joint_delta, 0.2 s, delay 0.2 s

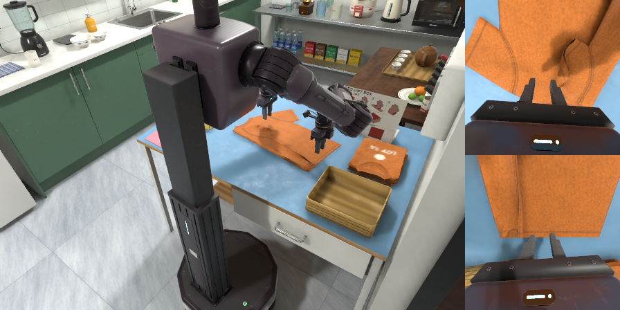R joints 43 35 -63 77 -75 -35 28, 463 -195 860, 1 0 -100, 100 0 1, 30. L joints 64 20 -92 53 -66 -13 31, 545 157 860, 1 0 -100, -100 0 -1, 30. Torso joints 880. Base. Camera -574 -672 1739, 55 54 -63, 66 -74 -6

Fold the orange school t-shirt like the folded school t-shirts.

R496508501518497497511500 L500511502523498492511500 B562497500
